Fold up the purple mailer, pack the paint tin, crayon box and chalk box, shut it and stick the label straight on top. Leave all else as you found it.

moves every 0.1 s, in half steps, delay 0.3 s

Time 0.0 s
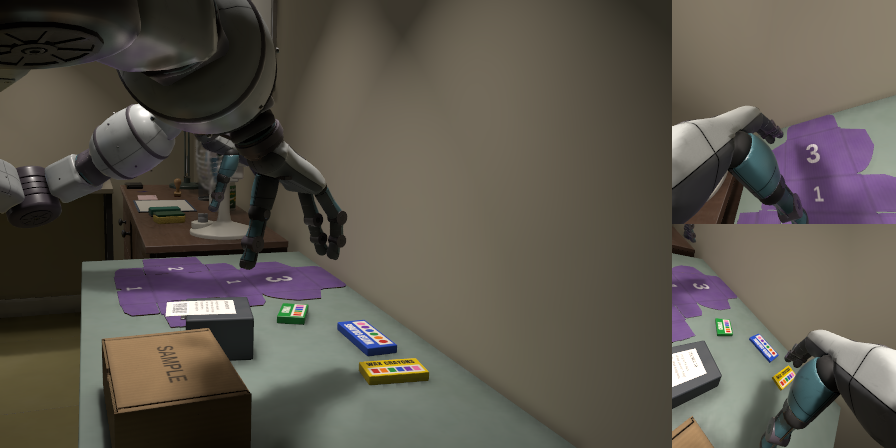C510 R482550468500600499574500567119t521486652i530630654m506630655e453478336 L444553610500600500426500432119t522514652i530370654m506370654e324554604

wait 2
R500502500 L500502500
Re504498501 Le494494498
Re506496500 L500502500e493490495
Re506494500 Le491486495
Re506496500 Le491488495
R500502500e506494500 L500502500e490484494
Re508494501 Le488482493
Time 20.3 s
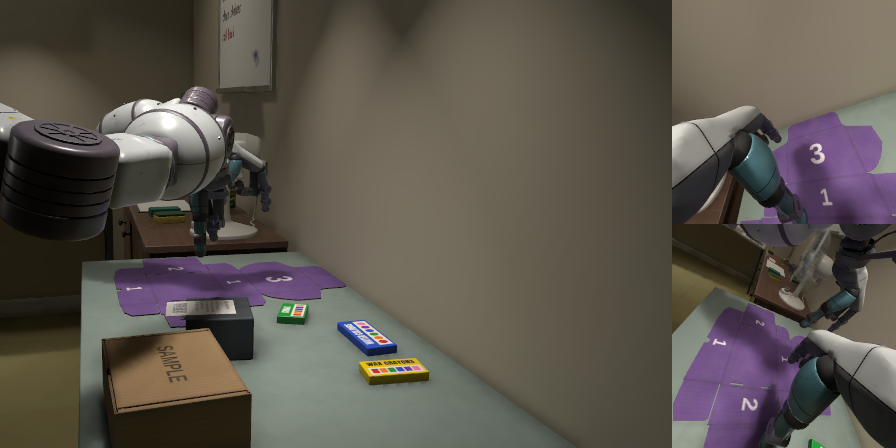C510 R432570566500600500499500600086t521486652i522629653m508555593e420525430 L447559620498600499422498438074t522509653i522383655m508446593e318537627

R487570527500494500500e494528526 L529550580499520502500t500490500i501511488e510480502
R498562512503496499500 L529550580497520501500t501490499i503510484e519478495
R498556506 L528556577497518501500t500490494i501503492e527480487
R501530503501498498500 L526556570499514502500t502490487i502503492
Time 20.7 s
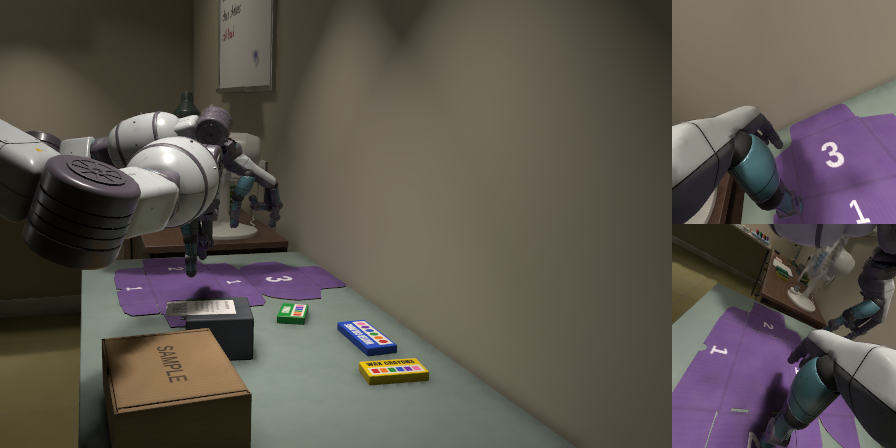C510 R425585579500600500495500600085t521486652i522629653m508555593e420534441 L452571638495600498414494449053t521496653i522399652m508446593e319534628

R500510500500498500500 L525560557499512502500t502489482
L520564538500508500500t501491492i501504496
R501500498 L514562518500504500500t499493503i501508497m500500497
L510558506t500501500i500500499m500499500
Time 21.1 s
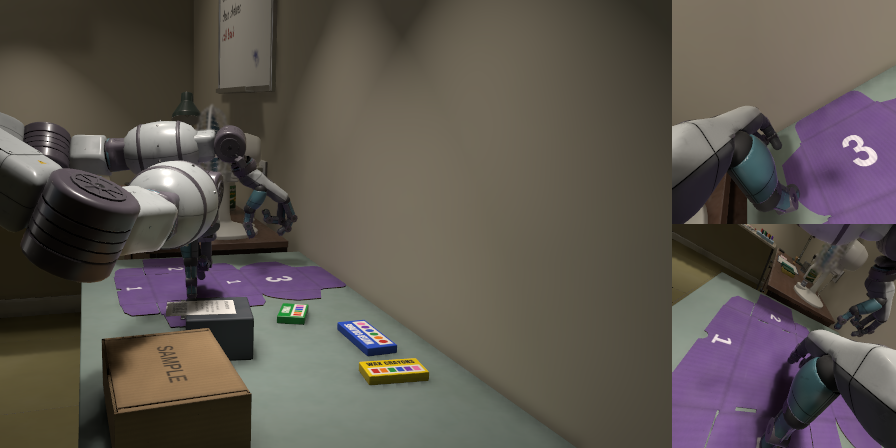C510 R424595581500600500493500600085t521486652i522629653m508555593e418537442 L458583653491600496409490460035t523482645i524406638m508446593e327528623

L510546502t502501494i500498500m500500501
L504528501502500501500t501502493e513492488
L502510501t500501496
Lt500500498
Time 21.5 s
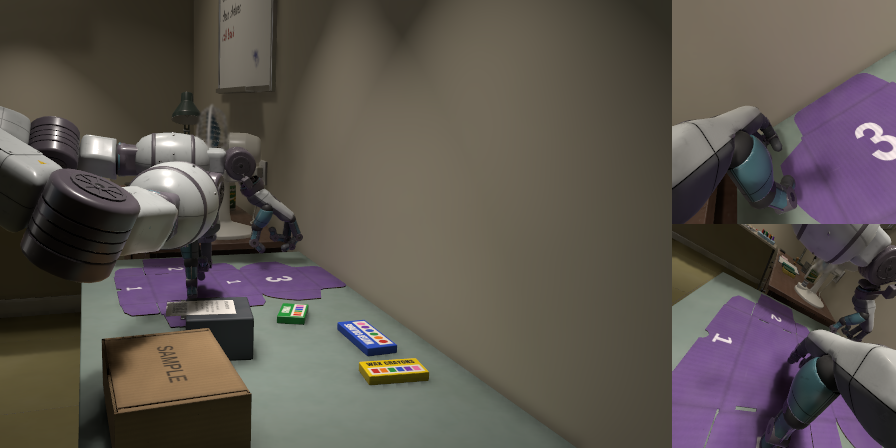C510 R425595580500600500492500600085t521486652i522629653m508555593e418537441 L461595657490599495408489463027t523475640i525411634m508446592e334527616

Lt500500498
hold
hold
hold
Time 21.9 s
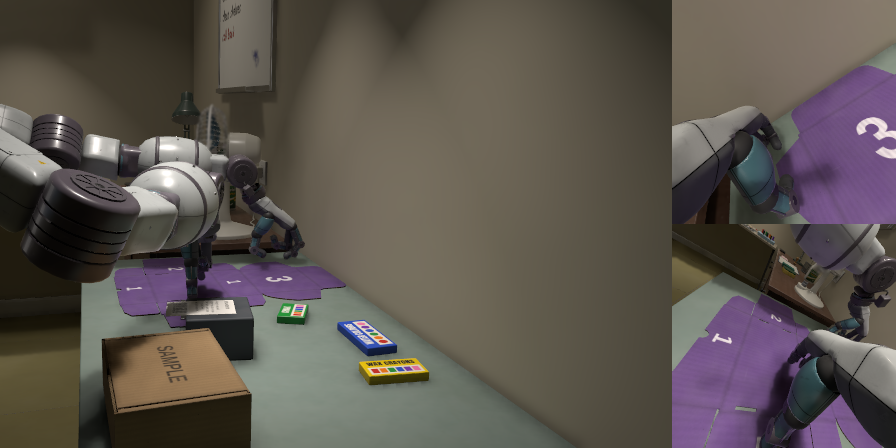C510 R425595580500600501492499600085t521486652i522629653m508555593e418537441 L461598657490599496408489463029t524476633i525408635m508446593e335525615

R500502500 L500502500
R500504500 L498504499
R500506500 L498506499
R500506500 L500506500
R500508500 L500506500
R500508500 L500506500
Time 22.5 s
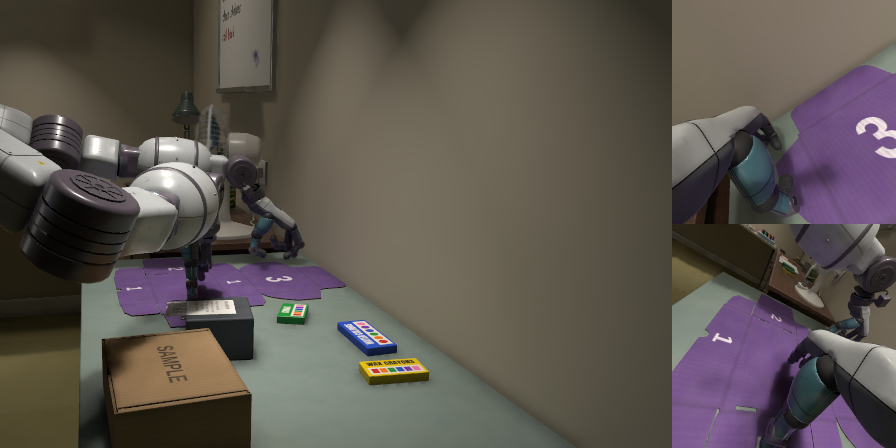C510 R425595580500600501492499600085t521486652i522629653m508555593e418538441 L461599657490599496408489463029t524476633i525408635m508446593e334526615

R500506500 L500508500
R500506500 L500508500
R500508500 L498506499
R500508500 L498506499
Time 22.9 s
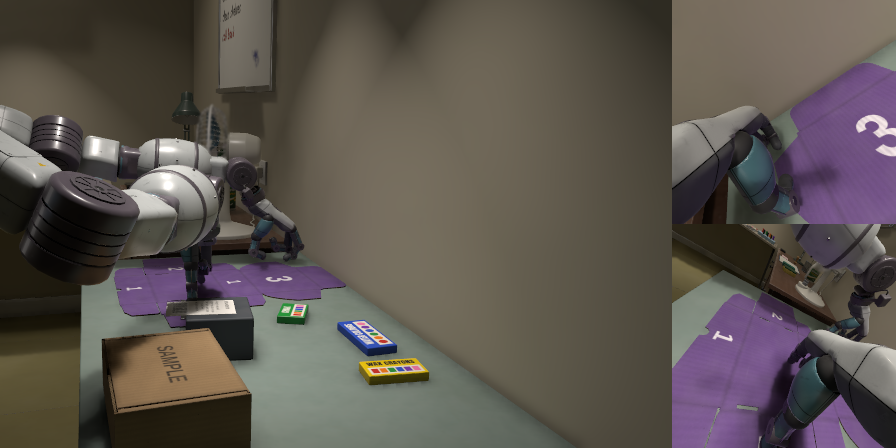C510 R425597581500600501492499600085t521486652i522629653m508555593e418538442 L461600657490599496408489463029t524476633i525408635m508446593e335526615

R500506500 L496508499
R500506500 L495508496
R498506499 L488508498500498500500
R496506500500496500500 L479508498500496500500
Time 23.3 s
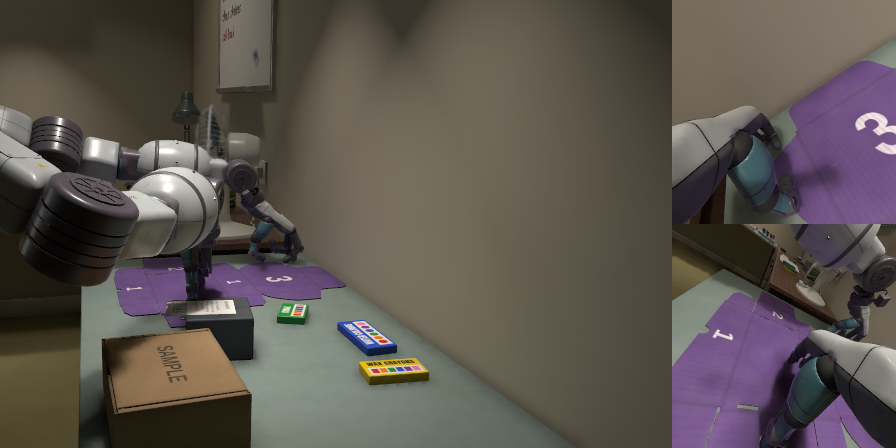C510 R425598581500600500492500600086t521486652i522629653m508555593e418539442 L460601657490599496408489463029t524476633i525408635m508446593e335527615

R493506502502492501500 L466506506500492500500
R490506505502488501500 L451506515499488502500
R485506505502484501500t500503501 L441506520497484501500
R483506506502482501500 L436506522497482501500i499501501
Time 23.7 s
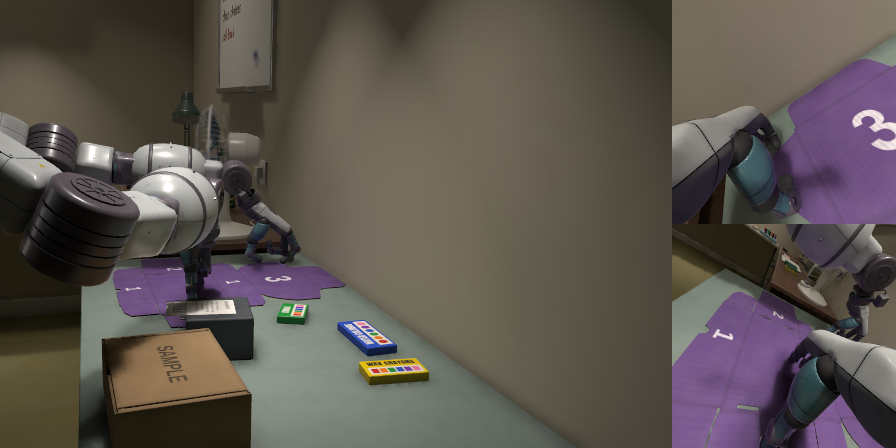C510 R424598581500600500490500599087t521484651i522629653m508555593e418539442 L456602657491600497409490460030t524476633i525407635m508446593e327533620

R483506506500482500500t501504502 L434506521499484502500
R484506507500484500500t501505502 L436506520499484502500
R489506506502488501500 L449506515499486502500
R492506503502492501500t501505502 L466506510499490504500
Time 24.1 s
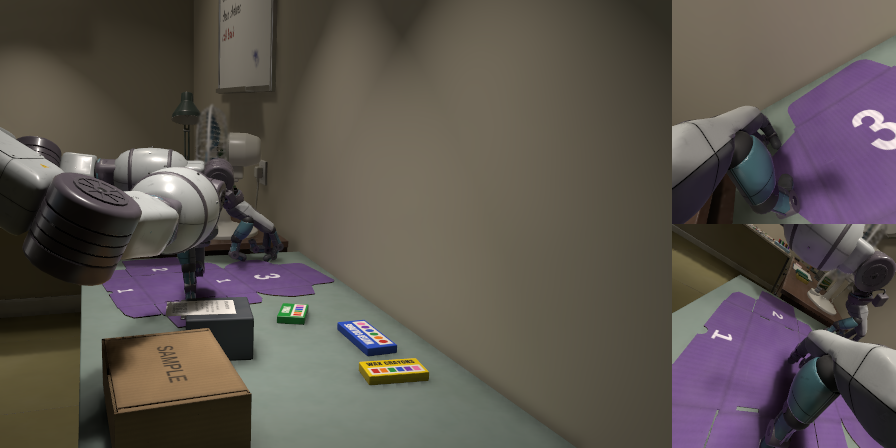C510 R421598581500600500478500597088t521484651i522629652m508555593e418539444 L443602661492600495414491449029t524476633i524407635m508446593e312541630

R495506502502494501500t501506502 L481506505
Ri500498500
Rt501507502i500497501
Ri500496501
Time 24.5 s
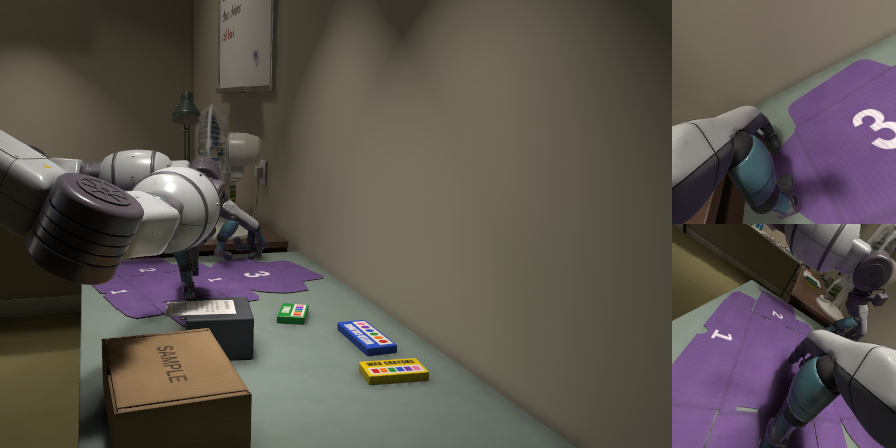C510 R419598582501600500471500596088t521484651i522629652m508555593e418539446 L436601663492600495418490443029t524476633i524407635m508446593e305544634

Ri500494502
Rt501508503i500493502
Ri500493502 L499496502497500503500i500501500
Ri500493502 L503478503495500507500
Ri501492502 L510470506493498512500
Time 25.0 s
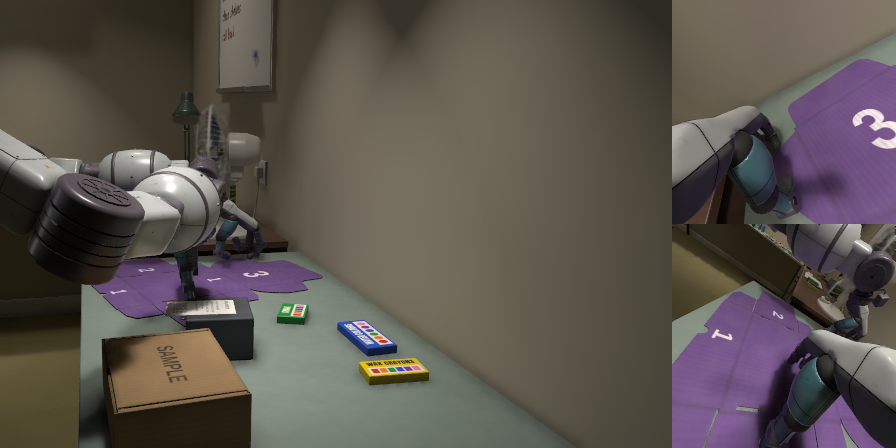C510 R419598582501600500471500596085t521485651i522626653m508555593e419539446 L435601663492600494418490443029t524476633i524407635m508446593e304544634

Rt501508502 L517482507489498517500
Ri501493502 L515496506490500513500
L507500503495500507500
Ri500493502 L501500503
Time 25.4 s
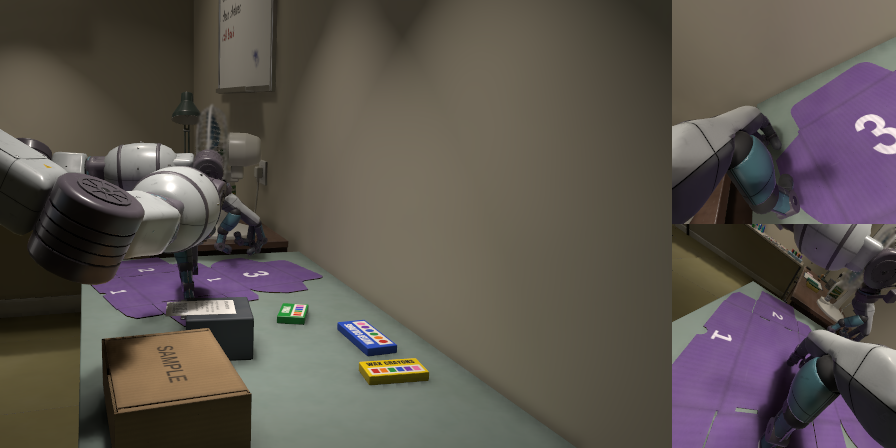C510 R418598583501600501471500596081t522487652i522623654m508555593e418539446 L436597664484598489420480443029t524476633i524408635m508446593e312538632

Rt500505502i500493501
Ri500494501
hold
Rt500504501
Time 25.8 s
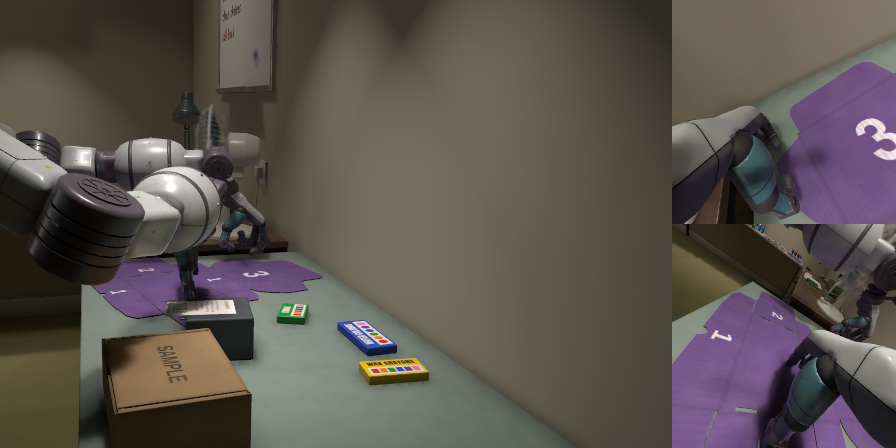C510 R418597583500600501471499596080t522488652i522621655m508555593e418539446 L437597664481597486421477444029t524476633i524408635m508446593e315536631

L503504499
Ri501496501
Rt500503501
hold
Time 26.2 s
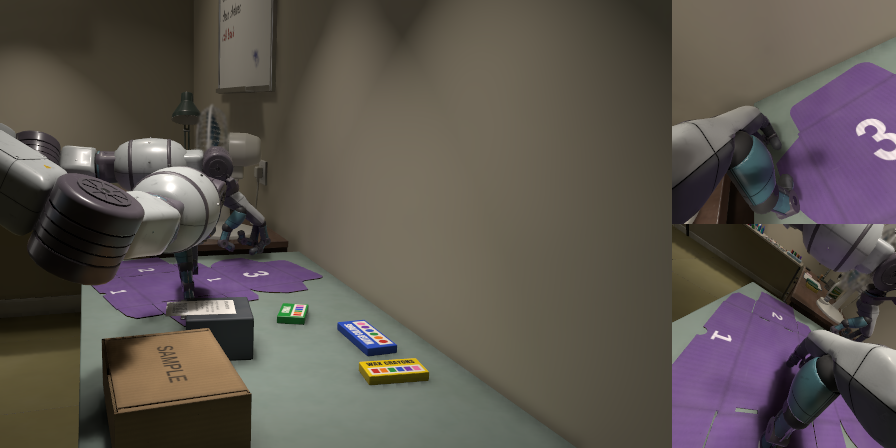C510 R418597583500600501471499596080t522488652i522621655m508555593e418539446 L437597664481597487420477444029t524476633i524408635m508446593e315536631

R501510498
Rt500502500
R501516498
R501522498
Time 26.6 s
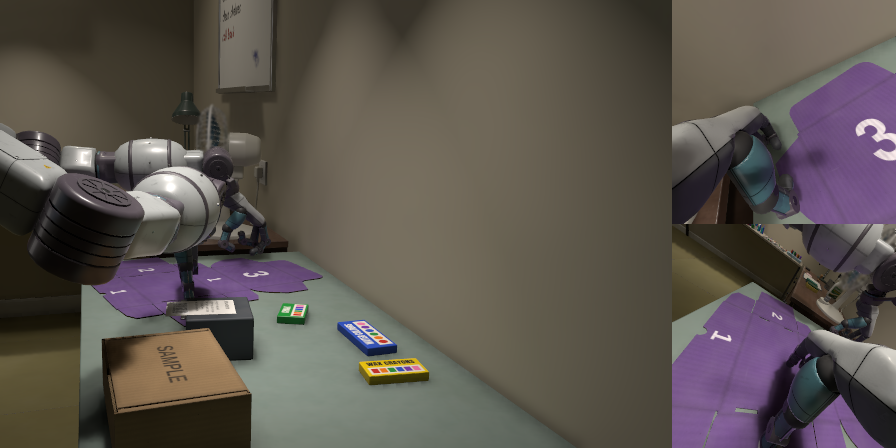C510 R418597583500600501471499596079t522488652i522621655m508555593e418539446 L438597664481597487420477444029t524476633i524408635m508446593e315536631

R501526498 L502502501
R501532498t500502501
R501538498
R501540496t500503501
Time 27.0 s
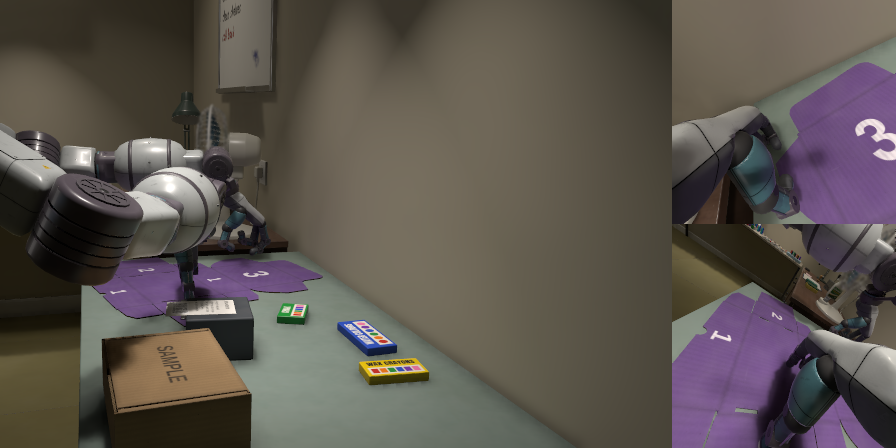C510 R418598583500600502471499596081t522487652i522620655m508555593e418540446 L437597664481597487420477444029t524476633i524408635m508446593e315536631

R501542496t500504500
hold
hold
Rt501506502
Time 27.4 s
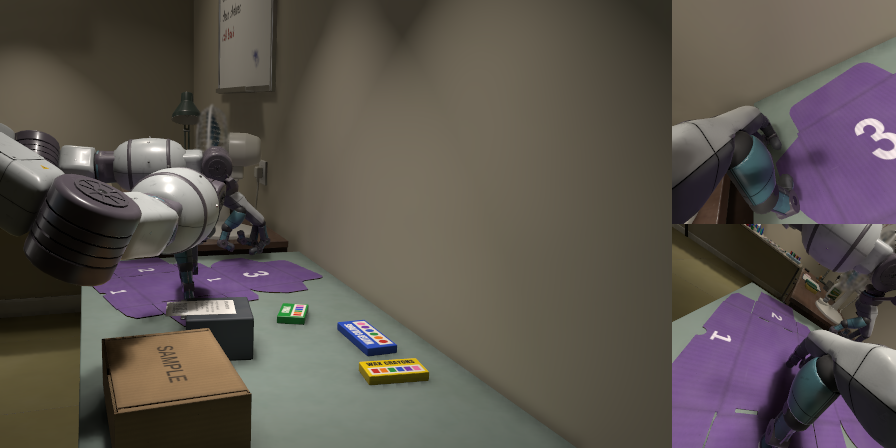C510 R418598583500600502471498596081t521486651i522620655m508555593e418540446 L437597664481597487420477444029t524476633i524408635m508446593e315536630

Rt501506502i501497501
R501544496
R501546496t501506501 L505506504
Ri501498500 L505510504
L506512502
Ri501498500 L506512502
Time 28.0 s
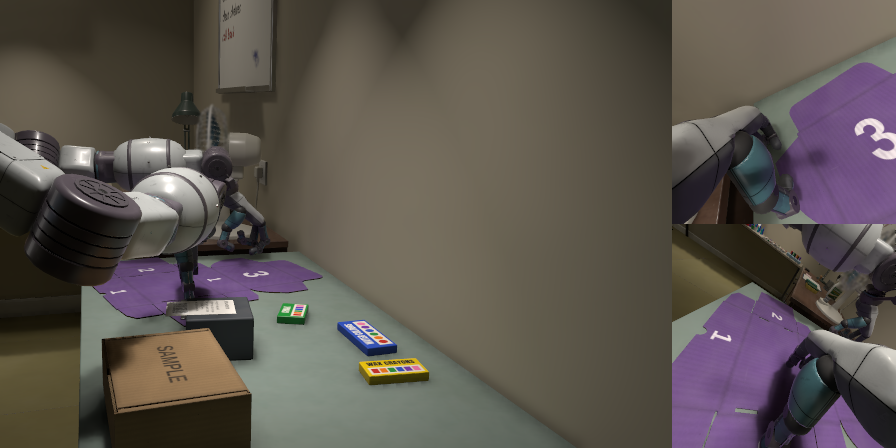C510 R418598583500600502471498596081t522486651i522620655m508555593e418540446 L437597664481597487420477444029t524476633i524408635m508446593e315536631

L505512504
Rt500505501 L505512504
Ri501495502 L505512504
L506512502
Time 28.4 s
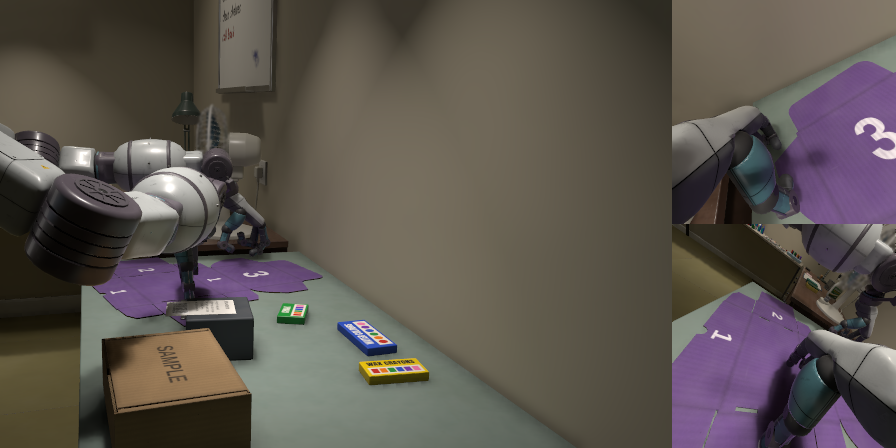C510 R419598582500600501471499596081t522487651i522622654m508555593e418540446 L437598664481597487420477444029t524476633i524408635m508446593e315537630

Ri501494502 L503514503
Ri501495501 L503514503
Ri501496501 L505512504
L506512502
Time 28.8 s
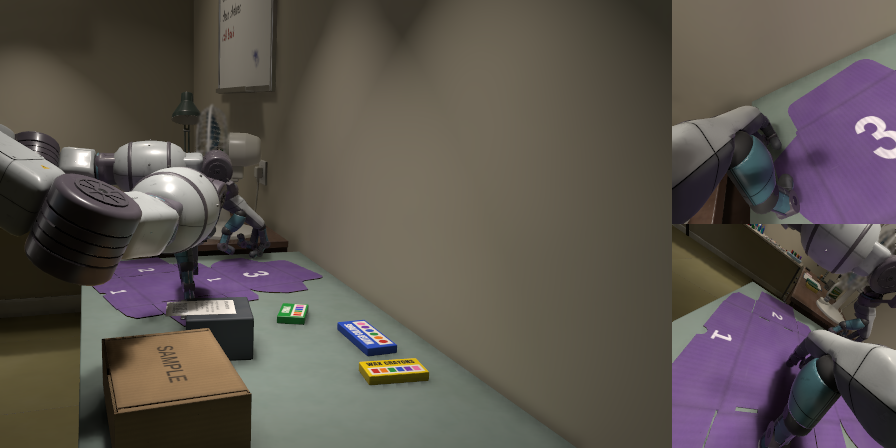C510 R419598582500600501471499596081t522487651i522621655m508555593e418540446 L437600664481597487420477444029t524476633i524408635m508446593e315537630

Ri501497500 L506512502
Ri501498500 L503514503
L505508504i500499500
L504506501
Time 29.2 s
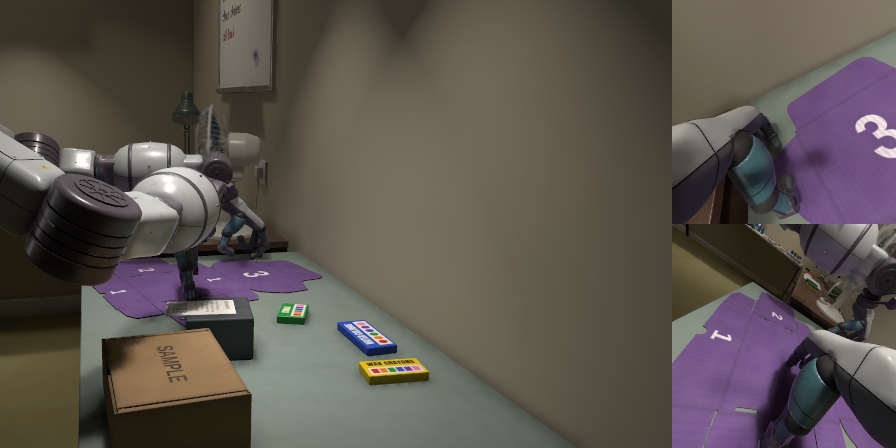C510 R419598583500600501471499596081t522487651i522621655m508555593e418540446 L437601664482597487420477444029t524476633i525408635m508446593e315537629

hold
hold
Ri501496501 L505508504
hold
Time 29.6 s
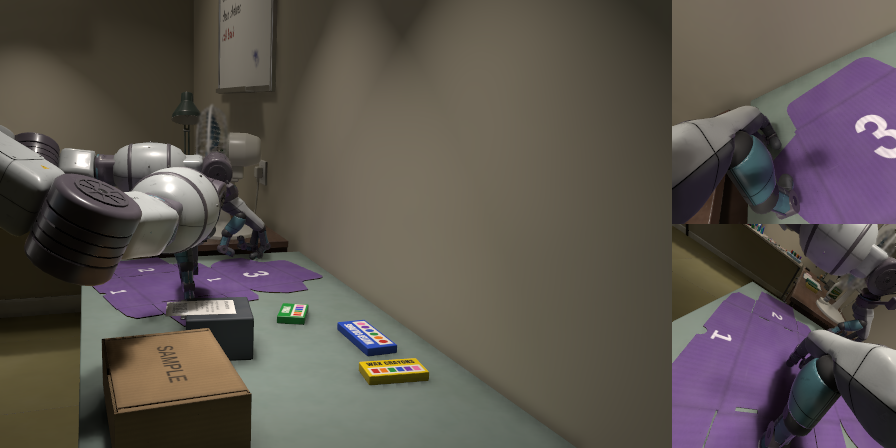C510 R419598582500600501471499596081t522487651i522622655m508555593e418540446 L437601664482597487420477444029t524476633i525408635m508446593e315538629

Ri501495501 Li500499501
L504508501
Ri500494502 L500508500
Ri500493502 L499510497
L499510497
L501510498
Ri501494501 L501510498
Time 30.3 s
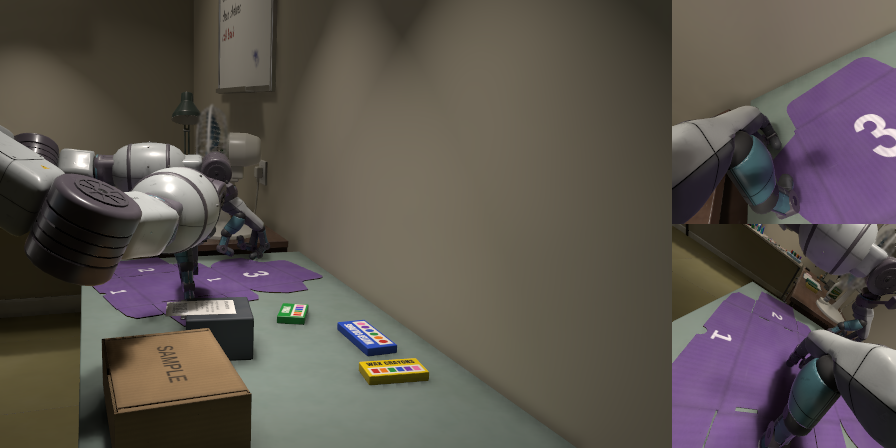C510 R419598582500600501471499596081t522487651i522621655m508555593e418540446 L437600663482597487420478444030t524476633i525407635m508446593e314538630

Ri501495501 L501510498
L500510496i500501500
Ri501496501 L500512496i500502500
L505508504i500504500
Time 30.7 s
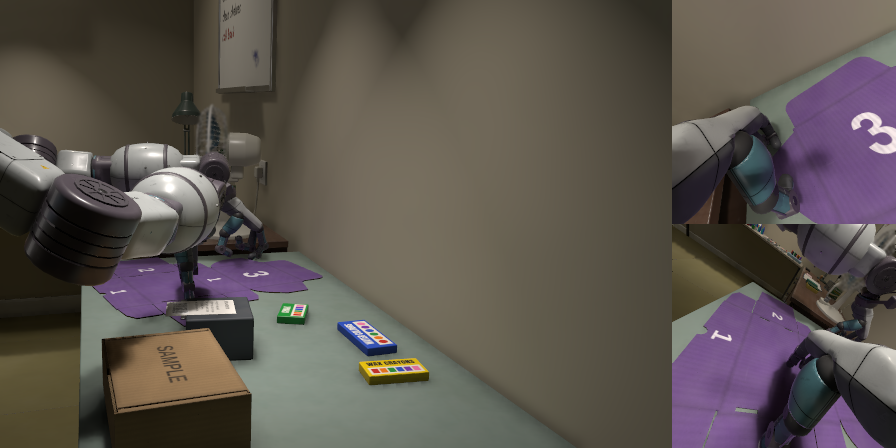C510 R418598583500600501470499596081t522486651i522621655m508555593e418540446 L436600662482598487420478444030t524476633i524405635m508446593e313539630

L507510505
Li501505499
Li501505499
hold
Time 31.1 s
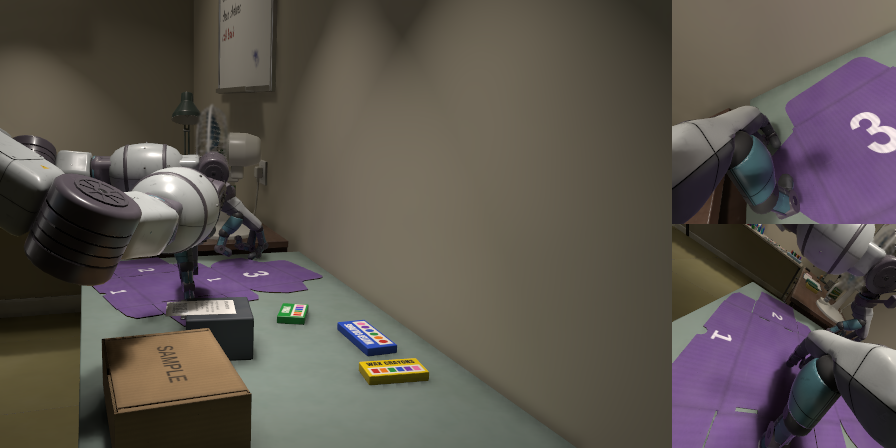C510 R419598583500600501471499596081t522487651i522621655m508555593e418540446 L436600662482597487421478444030t524476633i524405636m508446593e313539630

Rt499505501i501496501
Ri501497501
Rt499505500 L502506501499502502500i501506499
L503500499
Ri501497500 L501488498499502502500
Rt499507501i501498500 L500478496
L498468495i501508498
L496462494
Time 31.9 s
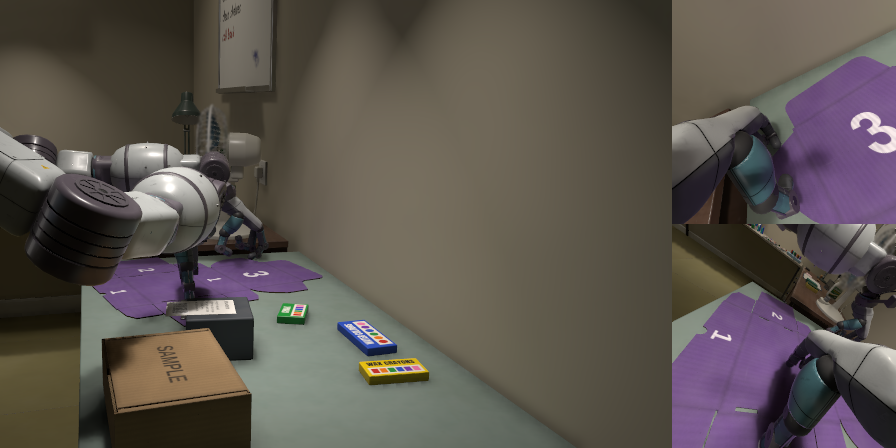C510 R419598582500600501471499596081t522486651i522621655m508555593e418540446 L436600662481597487420477444030t524476633i524405636m508446593e313539631

Ri500497501 L493450491
Ri500496501 L488442487i502510497
Ri500495501 L478432481500502500500i502511497
L466422472501502498500e458492535
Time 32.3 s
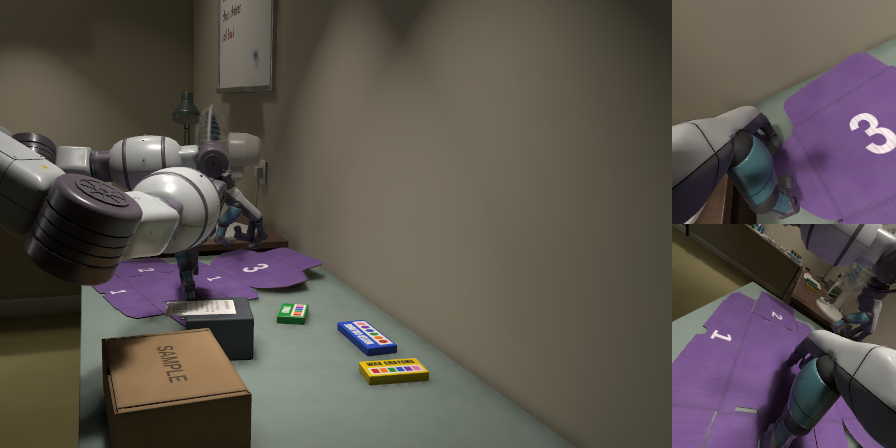C510 R419598582500600501471499596082t522487651i523622654m508555593e418540446 L435591662482597487420478444031t524476633i524404636m508446593e311537634

Ri500494501 L454420463501502496500i502511497
L448424458501502496500i501509498
L441434453502502494500
Ri501493502 L435438451505500493500i500502500
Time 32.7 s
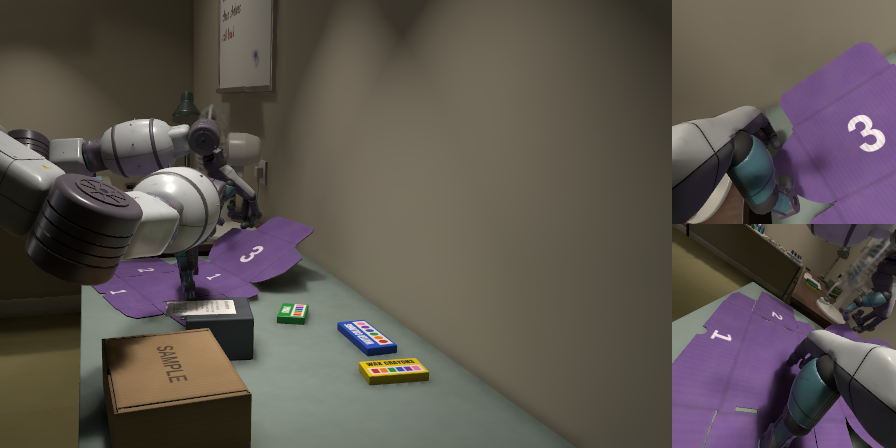C510 R419598582500600501471499596081t522486651i522622655m508555593e418540446 L429574657484598489420481443028t524476633i525409634m508446593e302536641

Rt499506501i500492502 L426450448505500493500i499500500
Ri500491502 L421460444505502491500i500499500e427516527
L417474442506502490500i499498500e420518525
Ri501491502 L414486441507500488500i499498500
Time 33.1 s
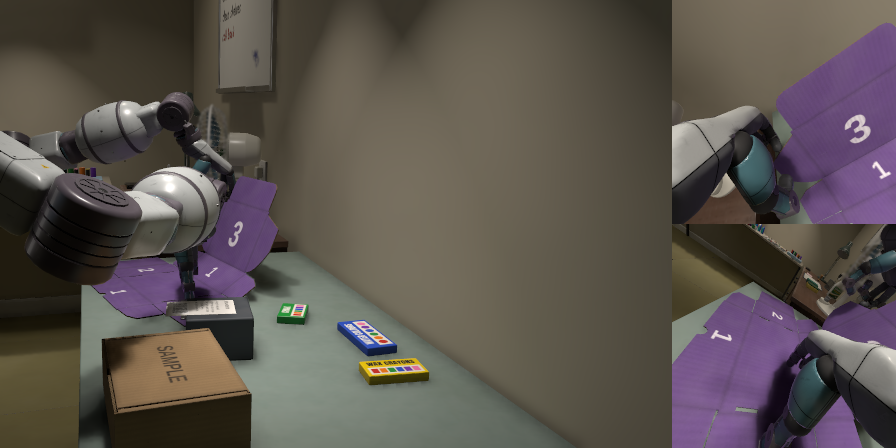C510 R419598582500600501471499596081t522487651i522622655m508555593e418540446 L415559647490599493419488443026t524476633i525414634m508446593e288539646

Rt500506501 L434496455505500491500i499498500
L469506480503500497500i499498500
L520510514498500506500
L566512545490500513500i500499501
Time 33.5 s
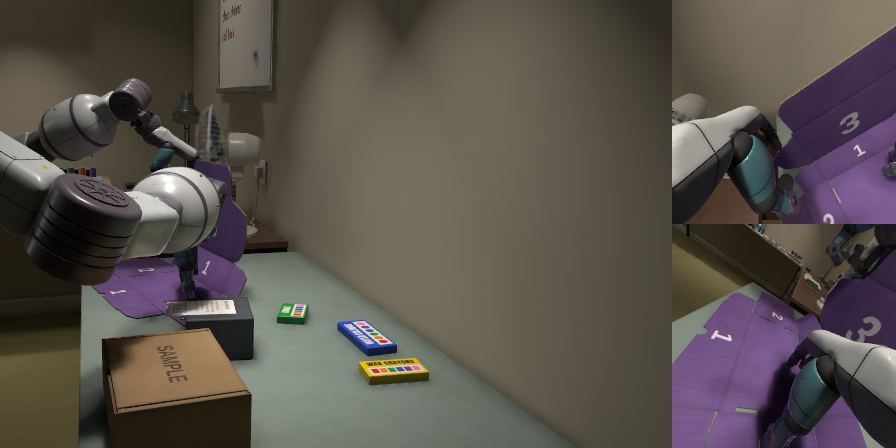C510 R418598583500600501470499596081t521486651i522621655m508555593e418540446 L396553634500600500418500443028t524476633i525410634m508446593e272544650

Rt501506501 L591518563487502516500
L593528570490502515500e578466487
Ri501492501 L585540574493500512500e570470486
L577548577495498509500e562476483
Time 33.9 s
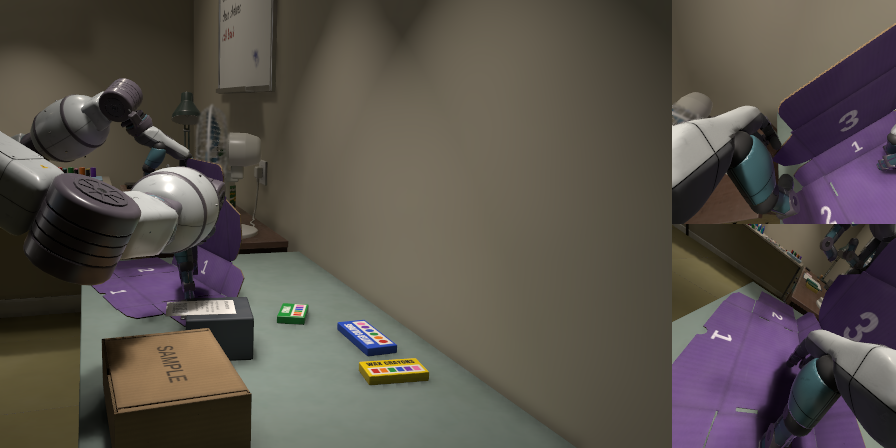C510 R418598583501600501471499596081t521486651i522621655m508555593e418540446 L402553639496600497418495443029t524476633i524408635m508446593e281541648

Ri501493501 L556558576493494506500e543490484
Ri501492502 L532566572493488502500e515504489
Ri501491502 L497572559493480495500
Rt501506501 L463572539493472491500
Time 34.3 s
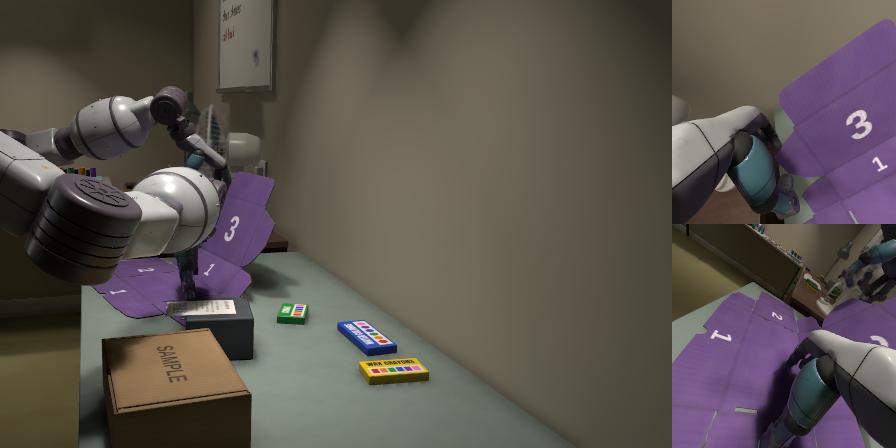C510 R419598583500600501470499596081t522486651i522622655m508555593e418540446 L418561653486599490419483443029t524476633i525407635m508446593e295536645

L444574511493466491500
Ri500491502 L447578482493466491500
L459572467494472493500
L471560465495480496500
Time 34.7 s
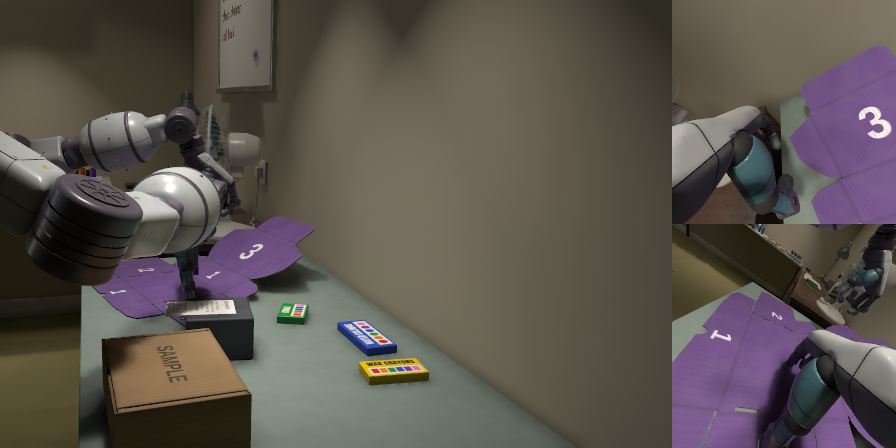C510 R419598583500600501470499596081t522486651i522621655m508555593e418540446 L414575663492598482429482432029t524476633i525408635m508446593e286544644

L485538477496488499500
hold
L506508502
hold
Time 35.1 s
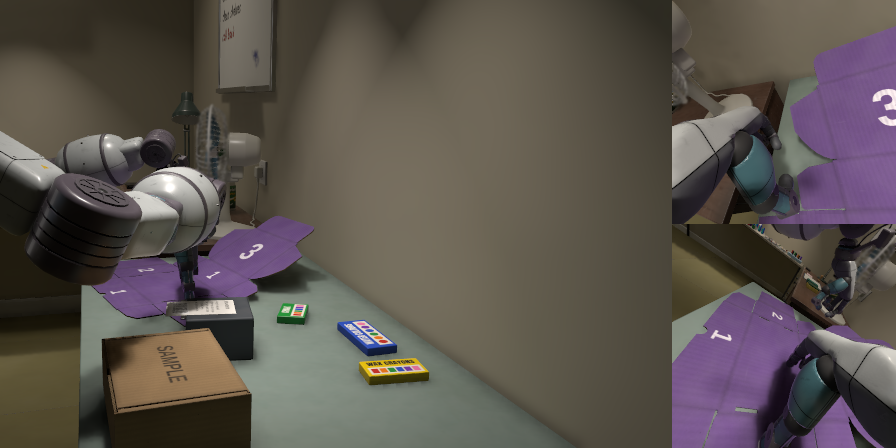C510 R419598583500600501470499595081t522487651i522621655m508555593e418540446 L405587655501597478442482420029t524476633i525408635m508446593e277555641

Rt502506501 L506508502500500500500
Ri501492501
L503506503
Ri501493501 L504508501t499501503i499498502
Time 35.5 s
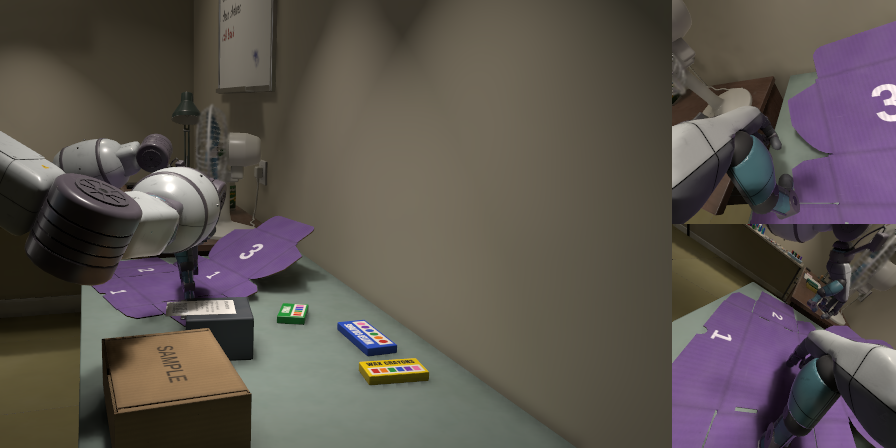C510 R419598583500600501470499595081t522486651i522621655m508555593e418540446 L405588655501597477443482420029t524476633i525408635m508446593e277555641

Ri501492502 L500522494t498503506i498496506e493502502
L496540483
Ri500491502 L491546469t498502503
Rt502506501 L489542457t499501502i500500501
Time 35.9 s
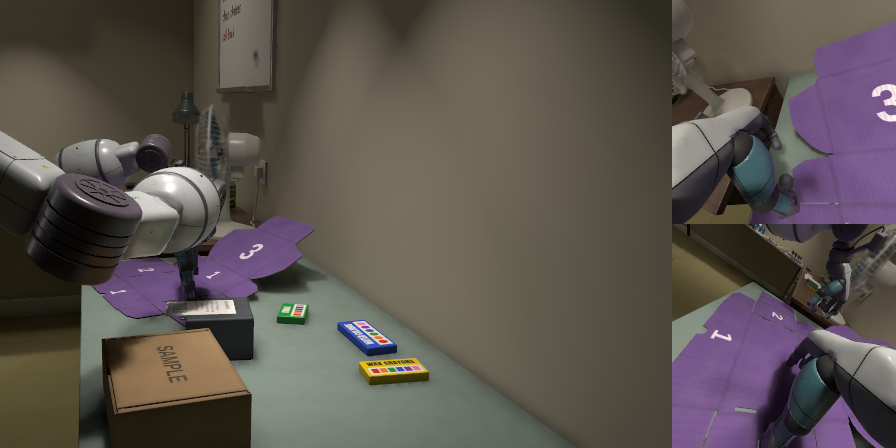C510 R419598583501600501470499595081t522486651i522622655m508555593e418540446 L405589654501597477443482420030t524477635i524406637m508446593e276555641

L490524455
L491508456498500499500t501501501
Ri501491502 L486484458492506493500
L481470456485514488500i501510499
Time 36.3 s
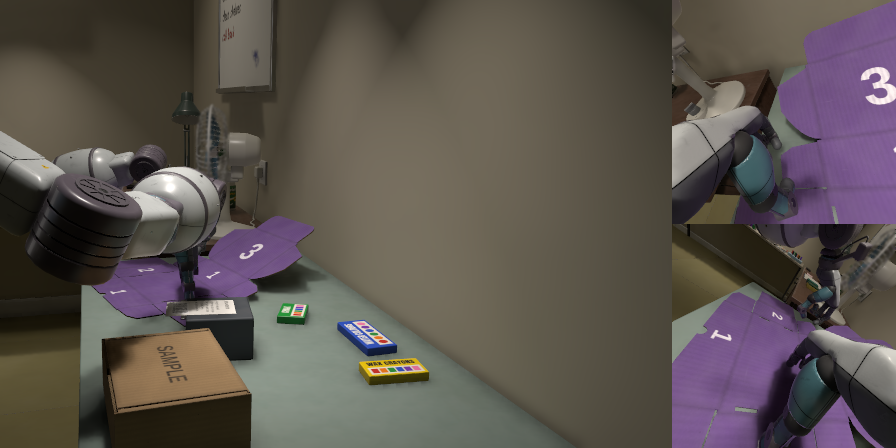C510 R419598583500600501470499595081t522487651i522621655m508555593e418540446 L402596646501597478443482420035t522480639i523403641m508446593e272560639

Rt502506501 L484462449484522487500i502517499
L495468440484528487500i503522499e471500508
L515486435482534491500i503524499
L533510438482538495500i503524500
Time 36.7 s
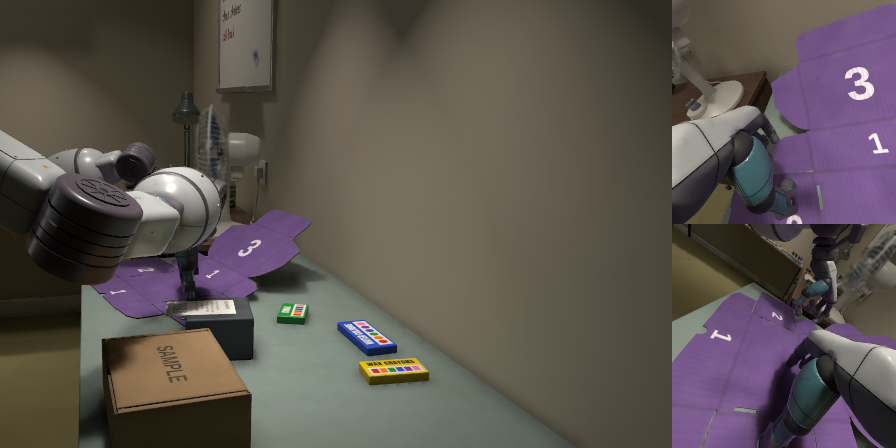C510 R419598583500600501470499595081t523486651i522621655m508555593e418540446 L399589640508596473438484423043t523480640i521388641m508446593e265561640

Rt503506501i501493501 L549532452486538499500i502516499
Rt504506501 L556528472490536498500i501507500
L546536481494528500500i500501500
L535536488496520499500i499496501
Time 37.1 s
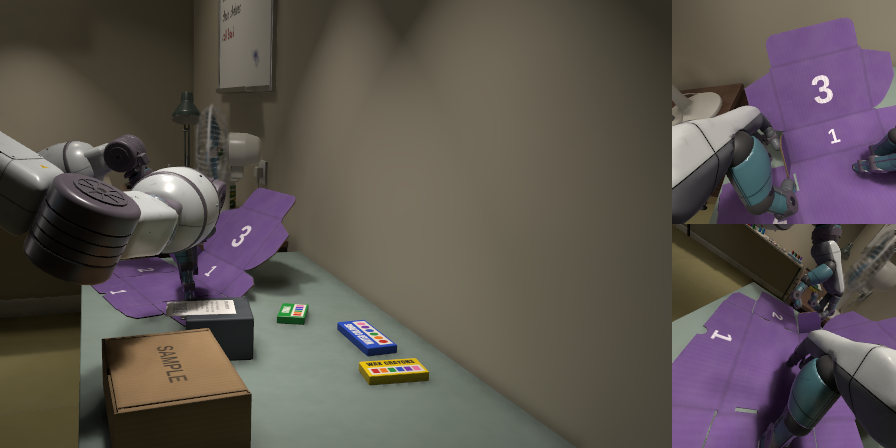C510 R419598583501600501470499595081t522487651i522621655m508555593e418540446 L402585627507593463421483441031t523480640i524412640m508446593e267562639

L519526496498512499500i499493501
Ri500491502 L510514502i499492501
Lt499500500i499492501
Ri500490502 Li499493501
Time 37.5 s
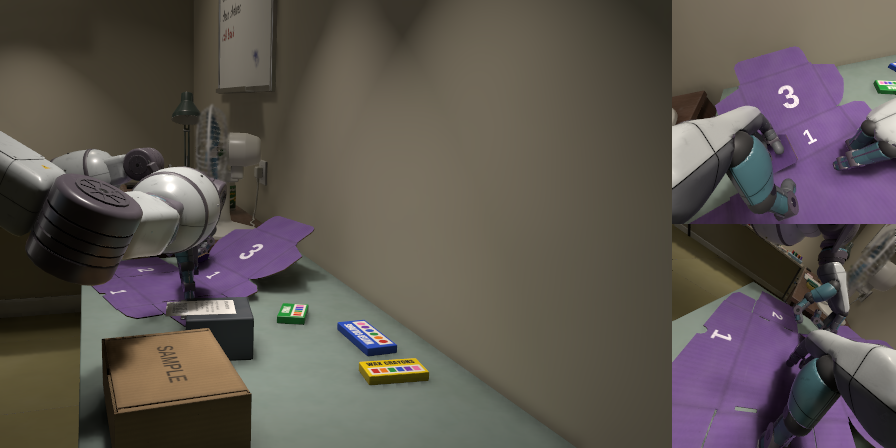C510 R419598583501600501470499595081t523487651i522622655m508555593e418540446 L410591623501591459411482458030t523481640i524414640m508446593e274562637

Li499494501
Lt501500500i500495500
L505508504i499496500
L506510507
